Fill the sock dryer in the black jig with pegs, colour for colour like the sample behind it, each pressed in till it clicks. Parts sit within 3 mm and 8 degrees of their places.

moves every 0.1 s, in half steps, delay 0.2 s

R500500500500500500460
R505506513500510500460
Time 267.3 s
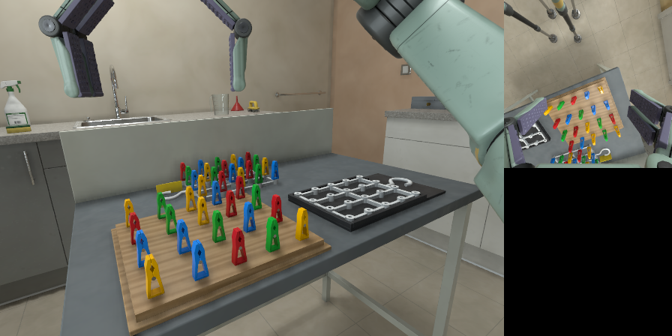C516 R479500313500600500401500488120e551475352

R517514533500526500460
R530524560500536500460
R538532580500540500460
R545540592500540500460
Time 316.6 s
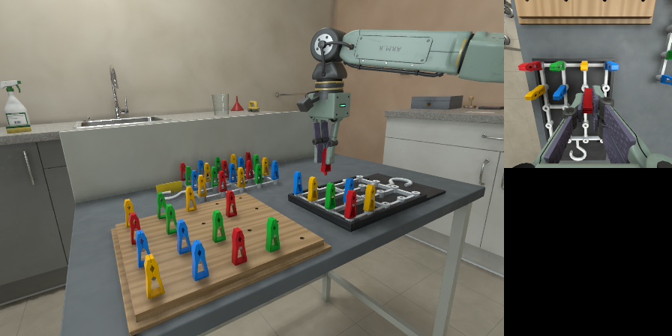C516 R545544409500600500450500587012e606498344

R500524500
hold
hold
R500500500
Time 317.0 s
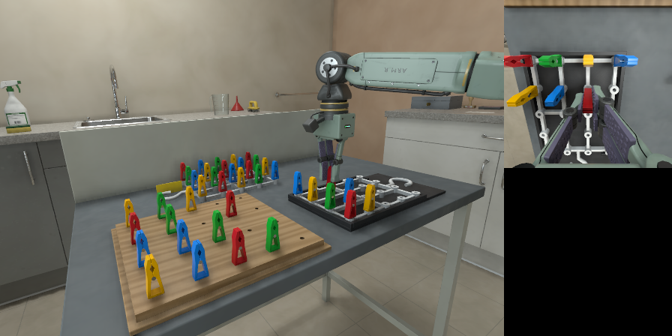C516 R546550409500600500450500587012e607501344

hold
R501506498
R501514498
R500524500
R500528500
R500524500
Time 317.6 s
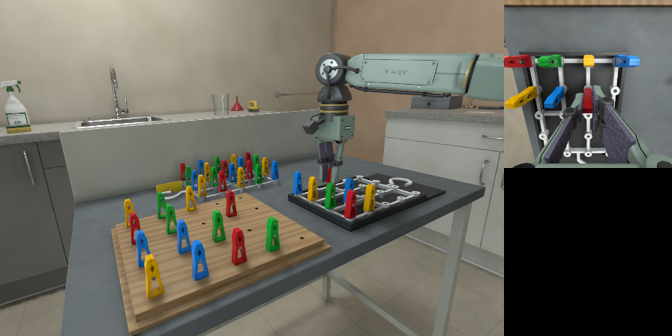C516 R546552409500600500450500587012e608502344

hold
R500502500
R500494500
hold
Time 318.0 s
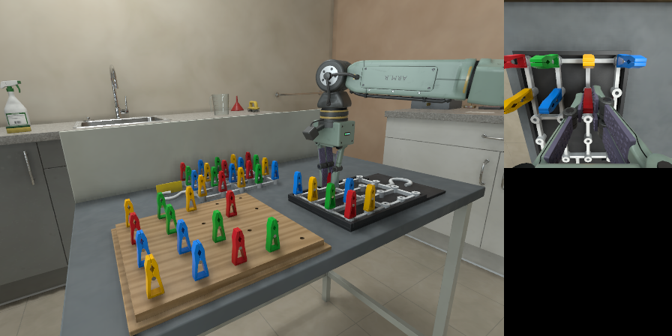C516 R546555409500600501450499587012e608503344

hold
R500496500
hold
hold
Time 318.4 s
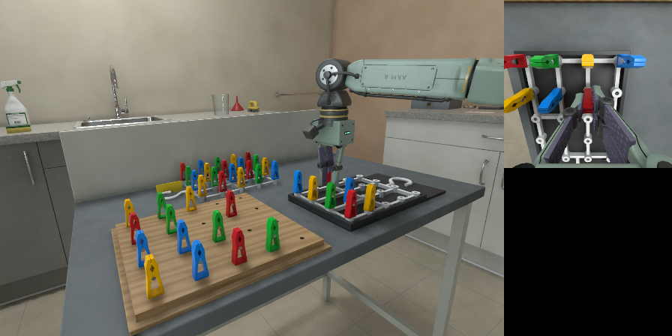C516 R546554409500600500450500587012e608503344

hold
R500504500
R500508500500500500522
hold
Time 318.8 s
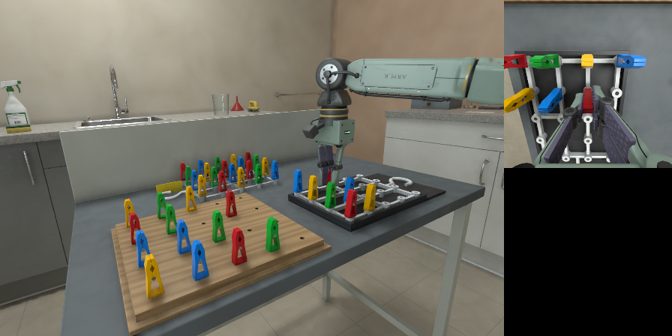C516 R546554409500600500450500587012e608503344

hold
hold
hold
hold
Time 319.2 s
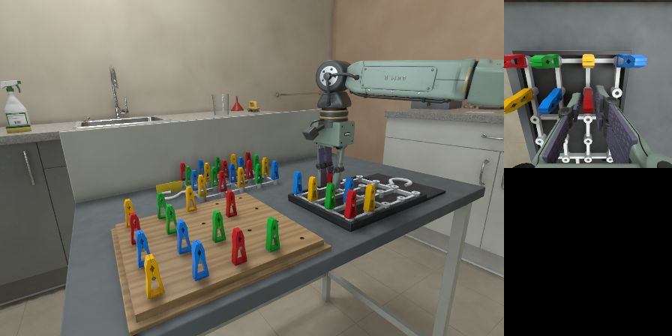C516 R546555409500600500450500587027e608503344

hold
hold
R500476500
R498452495
R484432476
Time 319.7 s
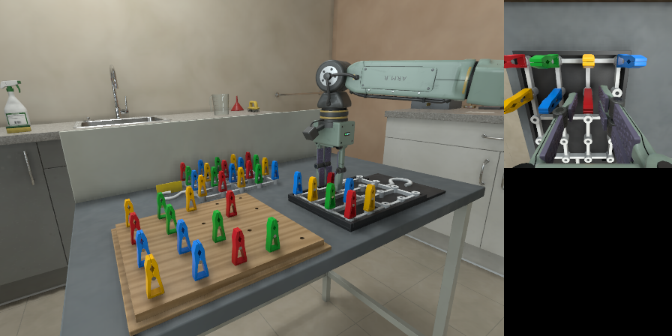C516 R546554409500600500450500587034e608503344

R467432454
R451446430
R440472415
R434490408
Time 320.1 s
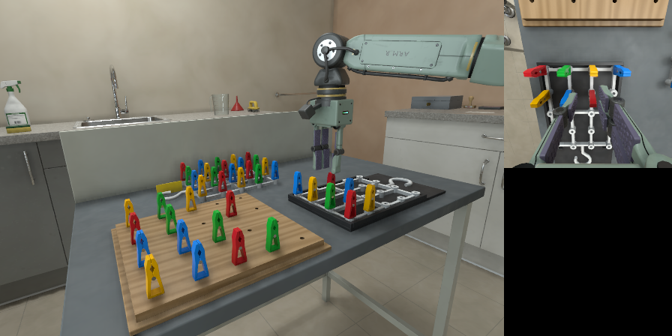C516 R542541403500600501450499587034e607497342

R434498408
R434500408
R434502408
R436502409
